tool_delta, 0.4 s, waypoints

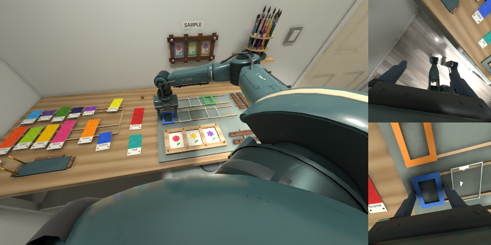R -87 467 469, 0 100 0, 99 0 17, 71. L -387 228 -9, 0 100 0, 76 0 64, 110. Base. Head -40 48. Camera 1357, 0 74 67, 100 0 0

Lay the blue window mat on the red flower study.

R498500495500500500490 L500500500 B500500500 E501500
